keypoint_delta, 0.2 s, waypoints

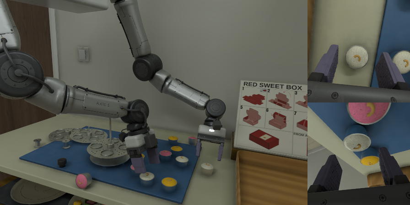R -8 346 611, 28 94 -20, 58 0 81, 64. L 212 353 702, -18 86 -47, -94 0 35, 64. Base. Camera 426, 1 23 97, 100 -4 0

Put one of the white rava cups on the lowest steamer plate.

R500500500 L499500500 B500500500
